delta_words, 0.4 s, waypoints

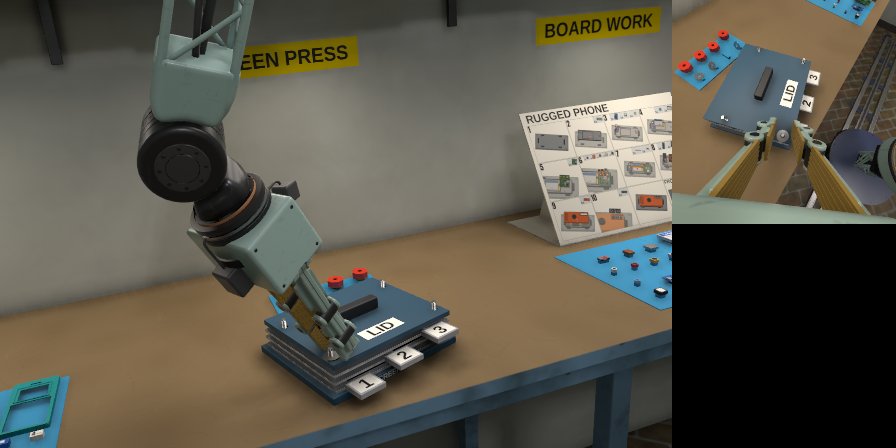R -40 389 701, 36 86 36, 71 -1 -70, 31. Base. Camera 1277, -3 31 95, 100 9 0

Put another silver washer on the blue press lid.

R left 1 up 12 away 4 tipaway 0 open 4 B500500500
